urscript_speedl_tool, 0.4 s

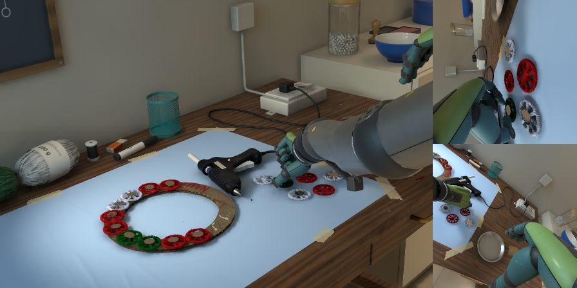R 385 370 1086, 0 100 0, -62 0 78, 96, tips 15 -12 123, 21 106 124, 4 106 125, -13 107 122, -28 104 102. L 95 569 1117, -63 72 30, -43 1 -90, 10, tips 17 -29 107, 17 -65 108, 7 -43 72, -10 -41 63, -21 -40 57. Camera 580, -2 40 92, 100 6 0

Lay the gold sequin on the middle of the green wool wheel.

speedl(in_tool([0.000, 0.000, 0.000, 0.00, 0.00, 0.00]), a=5) # right
rq_move(0) # right
set_thumb([0.000, 0.000, 0.000]) # right
set_index([0.000, 0.000, 0.000]) # right
set_middle([0.000, 0.000, 0.000]) # right
set_ring([0.000, 0.000, 0.000]) # right
set_little([0.000, 0.000, 0.000]) # right
speedl(in_tool([-0.016, 0.001, -0.019, 0.00, 0.00, 0.00]), a=5) # left
rq_move(227) # left
set_thumb([0.000, 0.001, -0.003]) # left
set_index([0.001, 0.003, -0.002]) # left
set_middle([0.000, 0.000, 0.003]) # left
set_ring([0.000, 0.003, 0.003]) # left
set_little([-0.001, 0.001, 0.002]) # left
